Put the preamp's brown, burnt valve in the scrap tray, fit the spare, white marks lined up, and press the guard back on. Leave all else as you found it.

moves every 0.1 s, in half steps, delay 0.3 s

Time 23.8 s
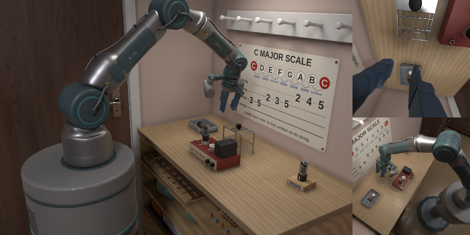C519 R553614594492593535402500478036e491503525

R557498407488536499500
R555498405488538500500
R554500405488538501500
R554498407488536502500
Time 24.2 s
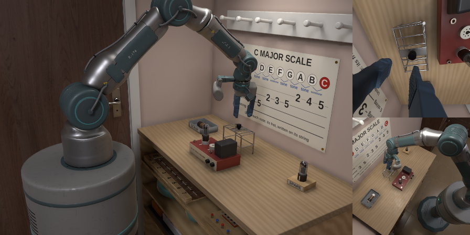C519 R566614574501596528400500504039e494502517

R555498407488536503500
R555498406489536503500
R554498405489536504500
R552498406489536505500
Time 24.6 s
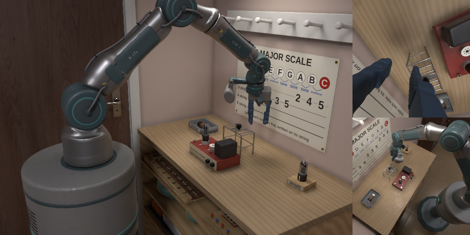C519 R576615557506598520404500528039e497502512

R553498408488536504500
R553498408489536505500
R552498408490536507500
R550502409491536508500
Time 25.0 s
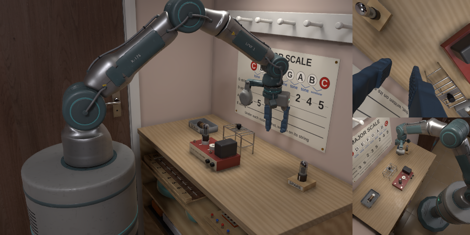C519 R590615534506599510417499556039e505508504

R546520418491532505500
R538538432493528505500
R523546457496518502500
R507542483
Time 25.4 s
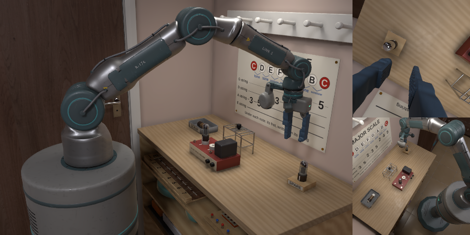C519 R601615515502600502434499575039e513518497

R497522498
R494506501500500500500
hold
hold
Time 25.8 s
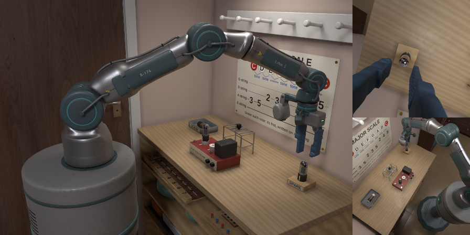C519 R606625507500600500443500582039e517525495

hold
hold
R496496502
R495496504
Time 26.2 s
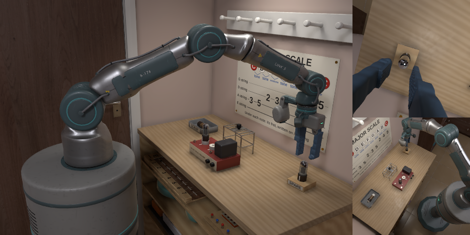C519 R606625507500600500443500582039e518526495

hold
hold
hold
R496512495500500500497
R497528491500502500500
